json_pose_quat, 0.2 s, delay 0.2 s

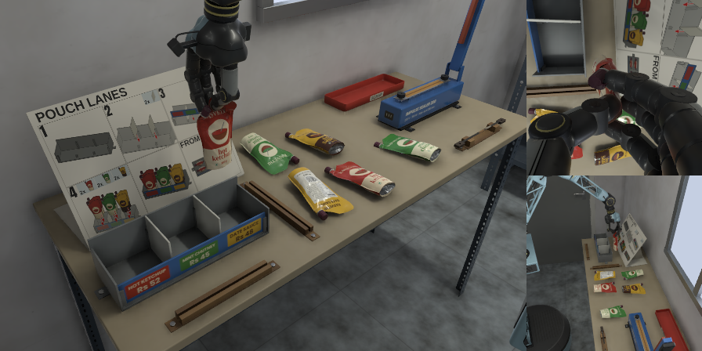R 784 61 272, 21 -5 -98, 95 -23 22, 0, tips 0 -5 174, 30 -3 175, 0 17 182, -30 -2 175. Base. Camera 196 632 642, 52 -64 -56, -78 -63 0
{"arm": {"position": [0.784, 0.061, 0.272], "rotation": [0.084, 0.782, 0.614, 0.068], "gripper": 0.000, "thumb": [0.000, -0.005, 0.174], "index": [0.030, -0.003, 0.175], "middle": [0.000, 0.017, 0.182], "ring": [-0.030, -0.002, 0.175]}, "base": [0.000, 0.000, 0.000]}

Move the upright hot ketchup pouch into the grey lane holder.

{"arm": {"position": [0.777, 0.178, 0.270], "rotation": [0.089, 0.776, 0.619, 0.076], "thumb": [0.000, 0.005, 0.169], "index": [0.030, -0.004, 0.175], "middle": [0.000, -0.003, 0.175], "ring": [-0.030, -0.003, 0.175]}}
